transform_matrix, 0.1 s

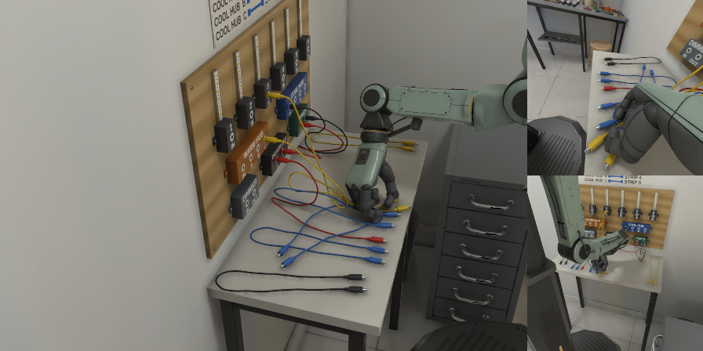R 326 132 8, -36 -11 -93, 6 99 -14, 9, tips 22 37 129, 24 76 131, 8 52 89, -14 48 80. Base. Camera -223 1052 780, 61 -59 -53, -72 -69 -6
matrix: -0.931 0.063 -0.359 0.326 0.108 0.988 -0.106 0.132 0.348 -0.138 -0.927 0.008; gripper: 0.009; thumb: 0.022 0.037 0.129; index: 0.024 0.076 0.131; middle: 0.008 0.052 0.089; ring: -0.014 0.048 0.080
base: 0.000 0.000 0.000

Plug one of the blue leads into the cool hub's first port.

matrix: -0.928 0.098 -0.359 0.324 0.142 0.985 -0.099 0.136 0.343 -0.143 -0.928 0.003; gripper: 0.008; thumb: 0.022 0.036 0.129
